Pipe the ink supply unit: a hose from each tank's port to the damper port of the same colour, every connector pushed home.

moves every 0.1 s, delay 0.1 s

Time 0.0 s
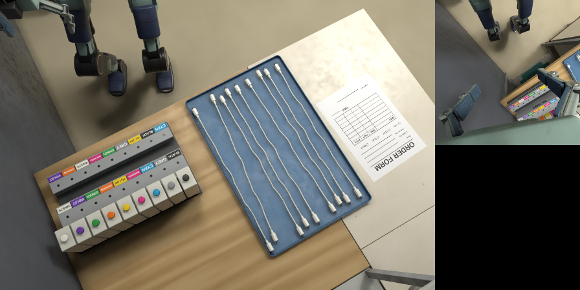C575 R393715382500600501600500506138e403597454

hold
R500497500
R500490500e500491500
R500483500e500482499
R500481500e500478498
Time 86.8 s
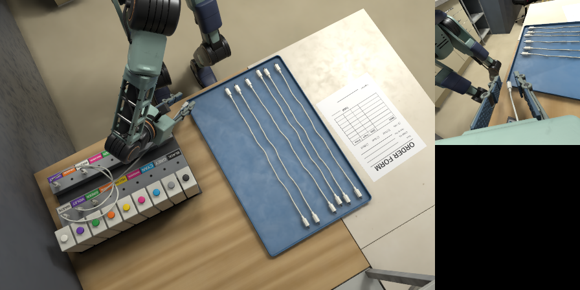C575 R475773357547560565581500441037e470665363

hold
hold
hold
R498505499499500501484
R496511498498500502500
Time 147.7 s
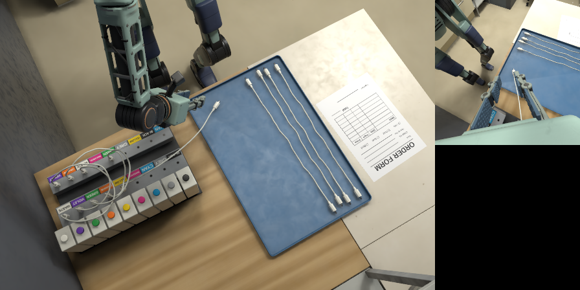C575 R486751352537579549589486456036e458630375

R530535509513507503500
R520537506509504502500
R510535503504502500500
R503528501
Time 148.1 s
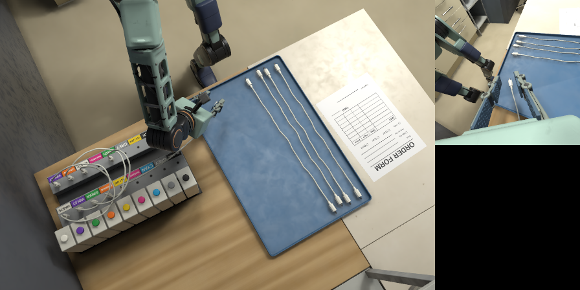C575 R499768355538569561585500447036e465652365

R501519500500501500500
R500509500
hold
hold
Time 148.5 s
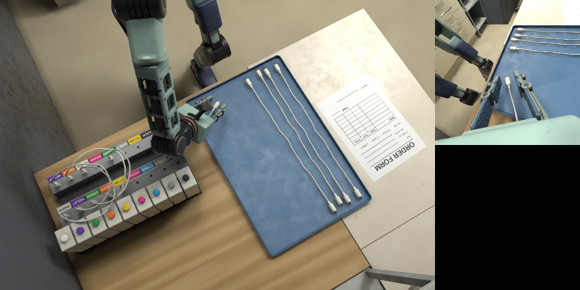C575 R499776356539569561584500446036e465656364

hold
hold
hold
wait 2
R499504501499500500485
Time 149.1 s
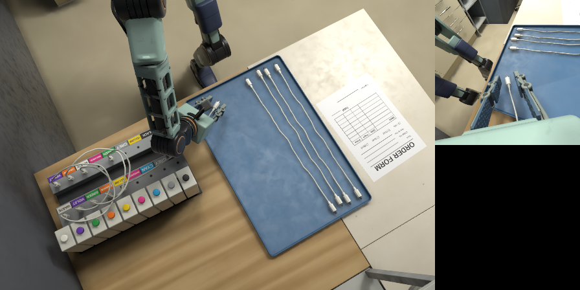C575 R499775356539569561584500446036e465656364

R497509502
R497511502499500501500
R499510501
R500510501
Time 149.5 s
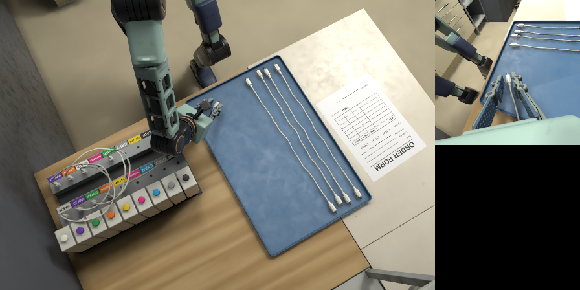C575 R498779356539570560584500446021e465658364

R500509500
R500508499
R500506500
R500504500
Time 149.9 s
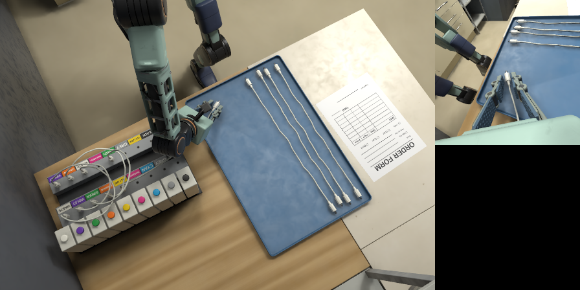C575 R498783356539570560584500446021e465661363

hold
R500502500499500500479
hold
hold
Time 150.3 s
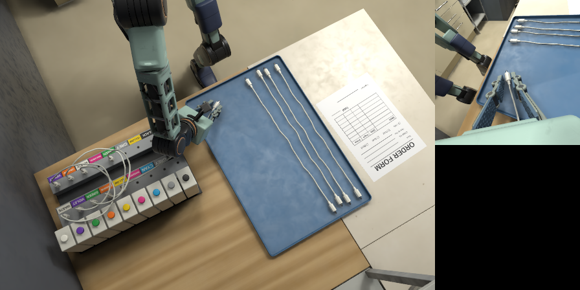C575 R498783357539570560584500446014e465661363

hold
hold
hold
hold
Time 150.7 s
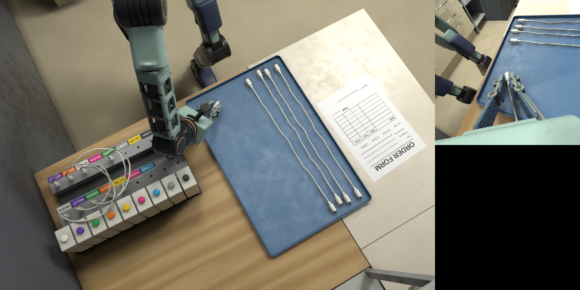C575 R498783357539570560584500446013e465661363

hold
R501491500
R499481500499500500500
R491474500494497499500
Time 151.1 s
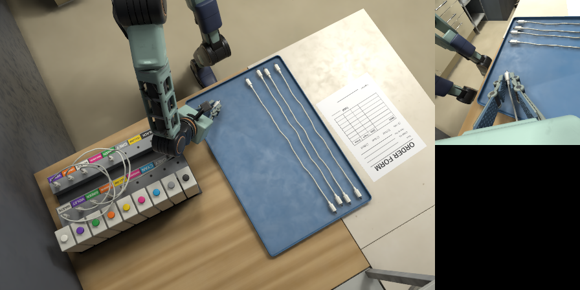C575 R498779356539571559584499446013e465656364

R482472501489493499500
R478476501486491498500
R476480501485491498500
R475483501484491498500
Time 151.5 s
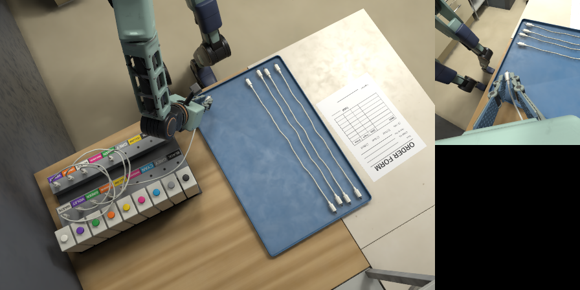C575 R489769357535581548589487457013e461638371

R474482501483490499500
R475483501484490499500
R476483500484491498500
R475484500484491498500
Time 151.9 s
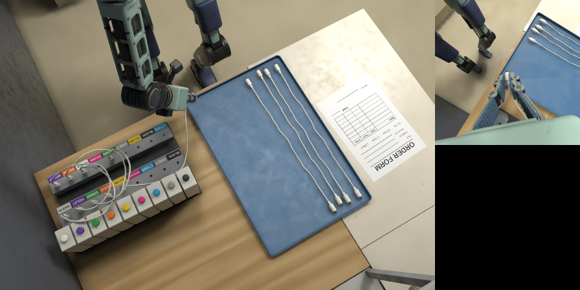C575 R478761357531590530594476475013e454622381

R475486500484491499500
R476488499484491500500
R476490498484491500500
R477492498484491501500
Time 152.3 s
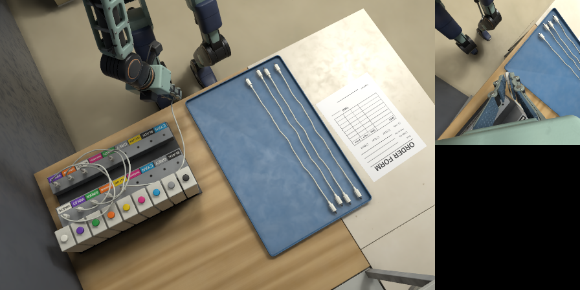C575 R469756357529595513596472492013e448614389

R477494497484491501500
R478497496483491501500
R478500496483491502500
R479503495483492502500
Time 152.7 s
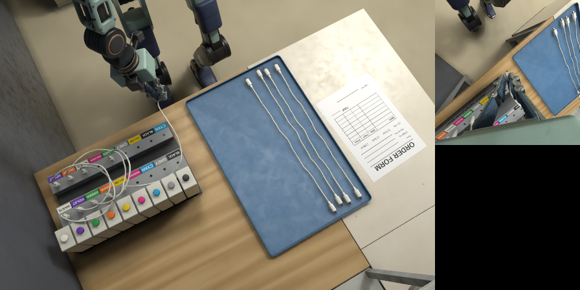C575 R459754356527596493596474513013e438608399

R480505494483492502500
R480508493483492503500
R481511492483493504500
R482512492483493504500
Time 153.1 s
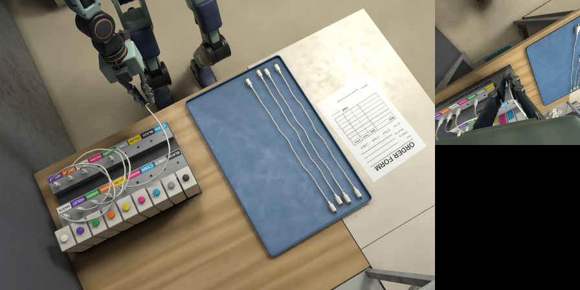C575 R449758353524592469594486532013e414614408

R482512491483493504500
R482512488482493504500
R485512483482494503500
R490509474485496501500
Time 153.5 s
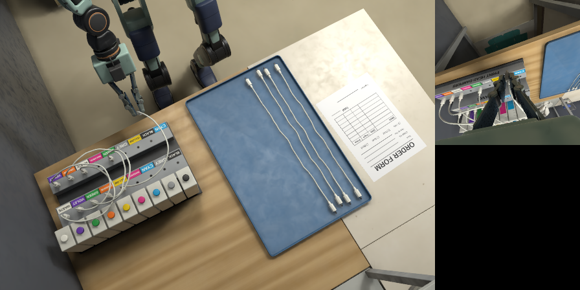C575 R442763347524582449590501543013e393631416

R496507467487497500500
R501506464490498498500
R504504464492500497500
R504503472495501498500
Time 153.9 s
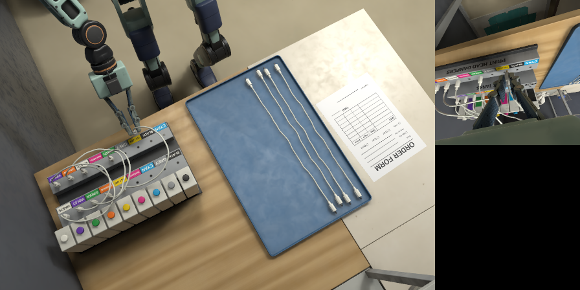C575 R441765332527573437589506545013e385646416

R503501482497500499500
R501500492498500499500
R500500498
hold
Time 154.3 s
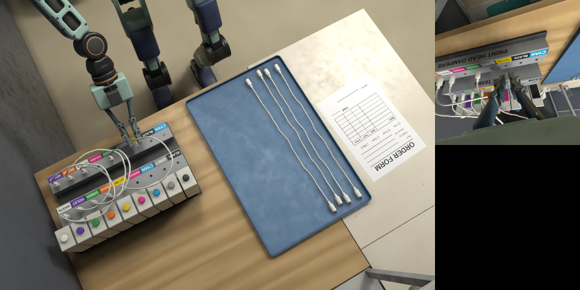C575 R442766327528570434589507545013e384649414

hold
hold
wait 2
R499505502
R499508503499500500500e493513505
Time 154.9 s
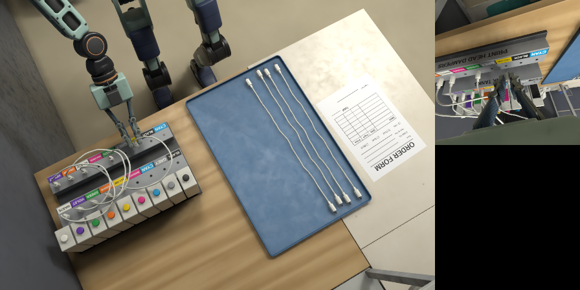C575 R442766327528570434589507545013e384650415

R499509502
R500508501
R500508500
R500509501
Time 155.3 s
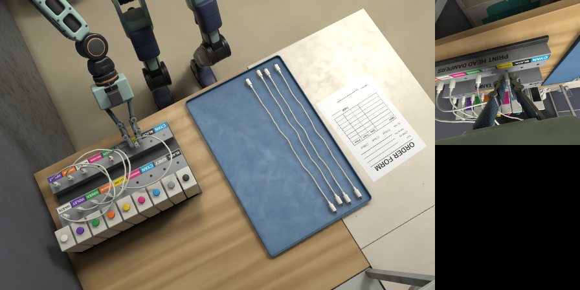C575 R442769328528569433589507545013e382655416

R500513502
R500517502
R499520502
R499522502
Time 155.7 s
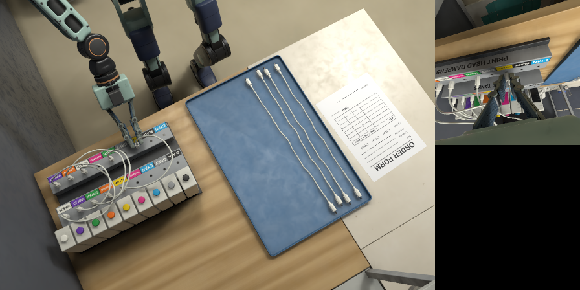C575 R442771328528567431589508545012e380660417

R499521502
R499519502
R499513501
R499508501
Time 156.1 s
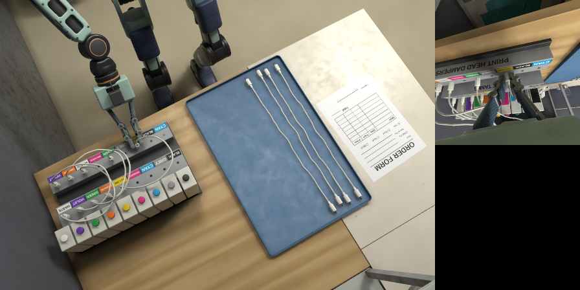C575 R442772328529566430589508545012e379662418

R499503500
R499499500
R499498500
R499498500501500500500
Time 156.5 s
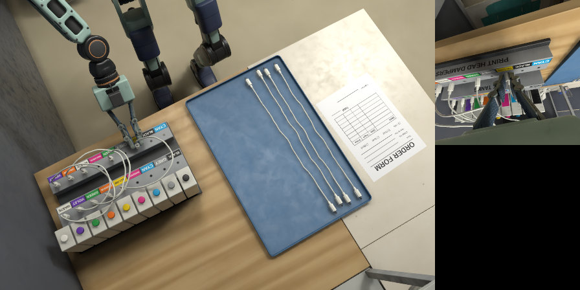C575 R442771328528569434589507545012e382657415

hold
hold
R499498500500500500510
R499498500500500500508
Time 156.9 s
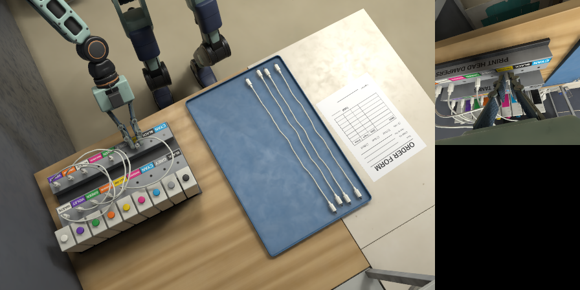C575 R442771328528570434589506545012e382656415

hold
hold
hold
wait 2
R498492506
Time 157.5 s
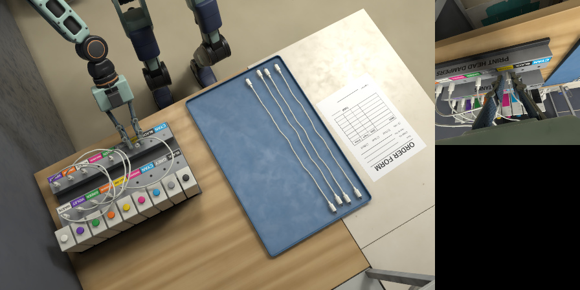C575 R442771328528570434589506545021e382656415

R495482513500500501500
R494471520504498502500
R495466524508495504500
R498471522512493506500
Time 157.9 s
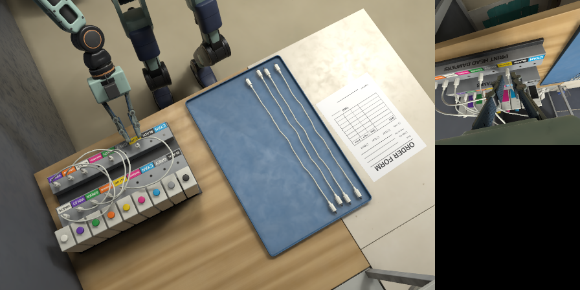C575 R440764333528571436589507546021e383646420

R503479518514492507500
R505484513515491508500
R505486512516491508500
R506486512516491508500
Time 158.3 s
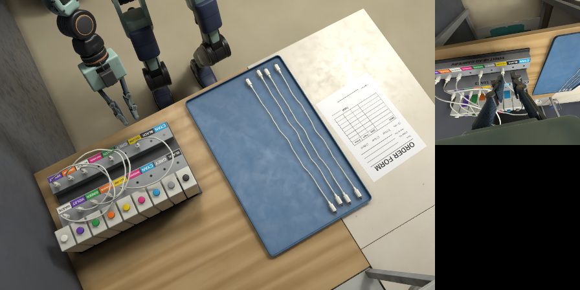C575 R440753341526585454582505557021e401620417

R507485512515491508500
R510484511514489508500
R513484512514488507500
R517484512512486506500
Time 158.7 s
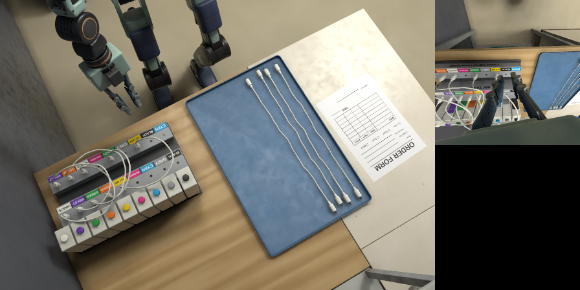C575 R443747347521595478572500569021e423607411

R522483511510484505500
R528484510507483502500
R534485509504482499500
R537487507501481497500
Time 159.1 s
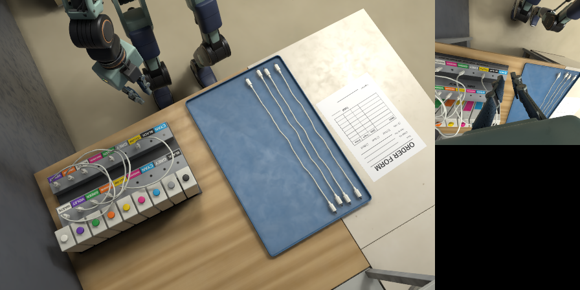C575 R455739352518598498552493585021e436602410

R539490504498482496500
R541492502495482496500
R540494500494483496500
R540495499493483496500
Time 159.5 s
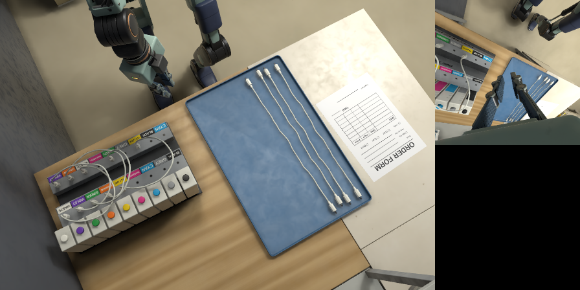C575 R472734354523597499526495597021e439601410

R540497498492483497500
R540498497490483497500
R539499496490484497500
R539499496490485497500
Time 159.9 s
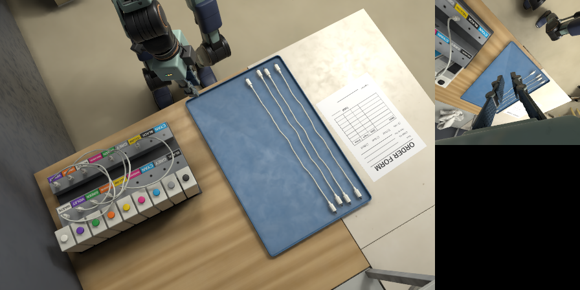C575 R487733353527596494503506600021e441601409

R539500496489485497500
R539501496489485497500
R539501495489485497500
R538501494488485497500
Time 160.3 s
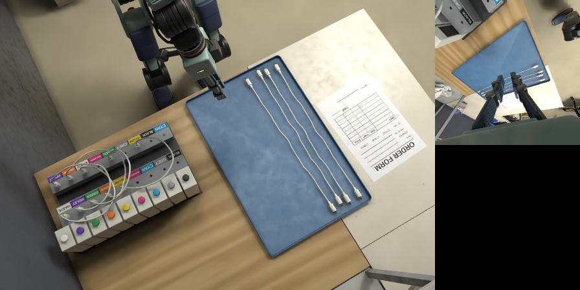C575 R504733351533593486481521596021e444602406

R537501494488485497500
R537501494489485498500
R537502492488485499500
R535503490488486499500
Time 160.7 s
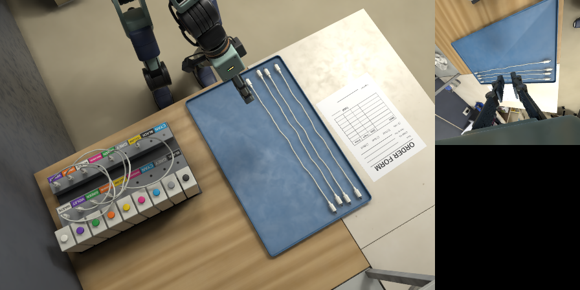C575 R523734347541588478458540581021e453605399

R534504489488486500500
R533505486487486502500
R531506485486487503516
R529507483486487503500
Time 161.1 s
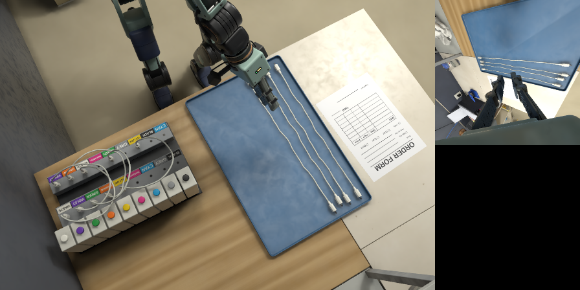C575 R536736343545585472443551565021e462607396

R527507482486487504500
R525508480486489505500
R524509478485489506500
R522510477485490507500e544513504
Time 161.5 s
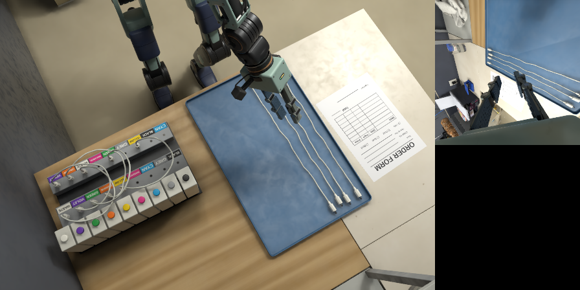C575 R548739334546581464430558541037e479610394

R520511476485491508500e544515505
R518512474485491508500e545518507
R517512473485491508500
R516512473485492508500
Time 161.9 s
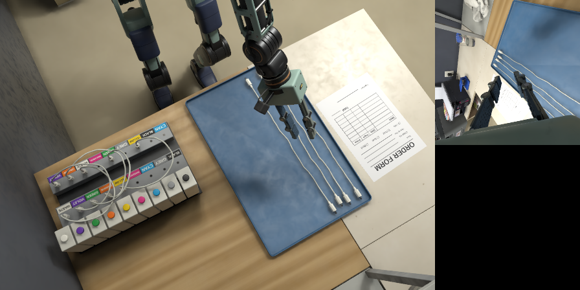C575 R558745322544576452417555512037e502620396

R516512473484492508500
R516513472484492509500
R515513472485493509500
R515513472484493508500
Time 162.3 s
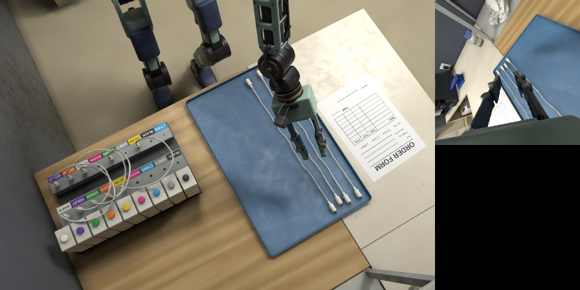C575 R565750310541570441411544490037e519632400

R515513472484493508500
R515512473485493508500
R515513473485492508500
R514514472484492508500
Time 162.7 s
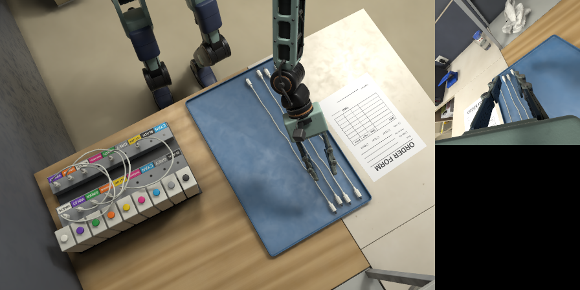C575 R572755300541562433409530472037e529645402

R514514472484493508500e517548504
R515516473485493508500e513552502
R513521474486493508500e509557501
R509529482490495505500
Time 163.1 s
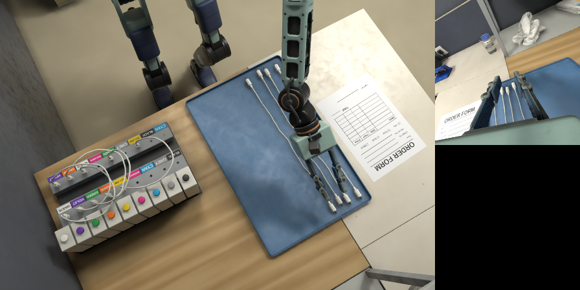C575 R580762286543550425411507454037e538672404

R504533490494498502500
R499528495497499501500
R497520498
R497510499
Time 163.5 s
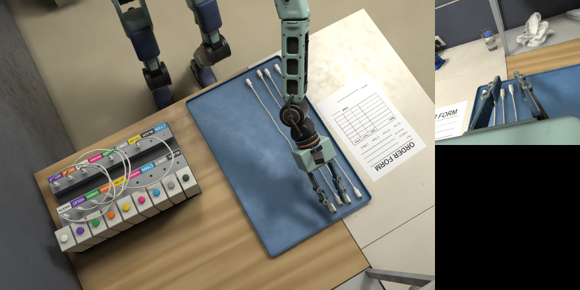C575 R582773282545546423414500450037e537685403

R498504499
hold
hold
hold
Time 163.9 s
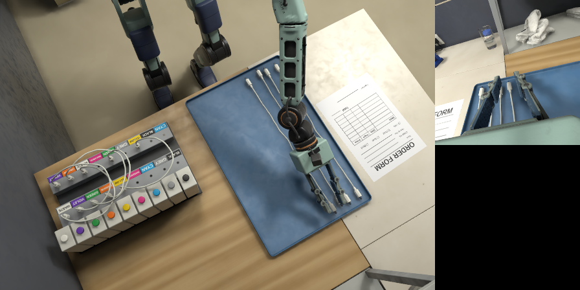C575 R582776282544545423413500450037e537688403

hold
hold
R500507501500500500485
R501514501
R501516501
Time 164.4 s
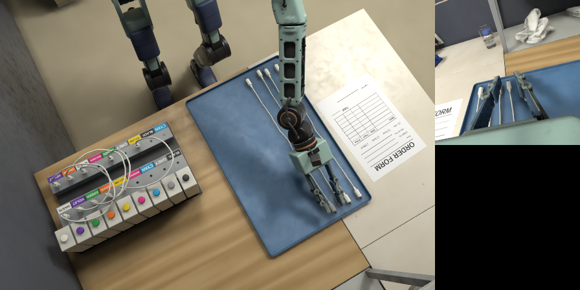C575 R582779282544546423413500450029e536691403

R500513500
R500510500
R500509500501500500500
R500505500
